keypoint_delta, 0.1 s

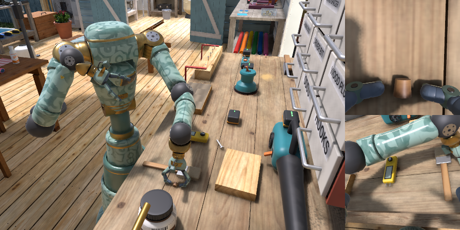R -162 346 727, 82 58 1, -18 27 -95, 83, tips 0 -50 96, 0 49 97. L -1 604 558, -11 94 -32, -94 1 34, 26, tips 0 18 84, 0 -18 85. Camera 607, -1 52 85, 100 2 0

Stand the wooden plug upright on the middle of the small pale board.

R500500500500500500500500500 L500505500495500501504500498t500500501i500500500
